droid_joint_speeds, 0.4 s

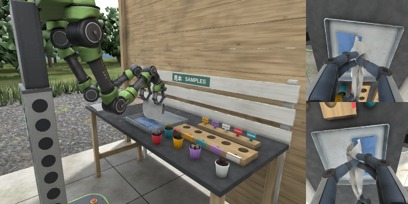R joints -18 17 104 -12 -80 -165, 597 -80 971, 4 0 -100, -100 -1 -4, 0, tips 0 -5 141, 12 6 144, -12 7 144. L joints -18 17 104 -12 -80 -164, 596 81 970, 4 0 -100, 100 0 4, 0, tips 0 6 142, 12 -5 144, -12 -5 144. Torso joints 654. Base. Camera -211 -1118 1320, 57 78 -25, 81 -59 -1

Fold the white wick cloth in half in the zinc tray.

[0.04, 0.12, -0.19, -0.04, 0.32, 0.01, 1.00, 0.000, 0.000, 0.000, 0.000, 0.000, 0.000, 0.000, 0.000, 0.000, 0.03, 0.11, -0.19, -0.06, 0.32, 0.01, 1.00, 0.000, 0.000, 0.000, 0.000, 0.000, 0.000, 0.000, 0.000, 0.000, 0.000, 0.000, 0.000, 0.000]
